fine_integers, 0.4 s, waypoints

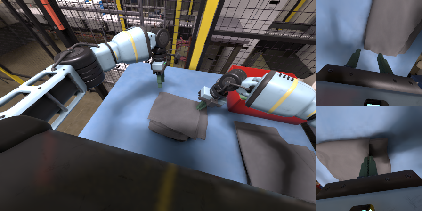R 546 -115 40, 0 28 -96, 1 -96 -28, 2. L 609 109 108, -21 -14 -97, -98 1 21, 50. Base. Head 14 54. Camera 183 18 504, 56 14 -81, 25 -97 0
54600,-11521,4005,-28538,-157,28,215,60923,10929,10764,20486,-20479,-733,5025,0,0,0,2511,9509

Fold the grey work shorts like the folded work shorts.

54638,-11689,4173,-28240,-150,57,0,60920,10958,10675,20526,-20437,-938,5025,-58,2,0,2508,9509
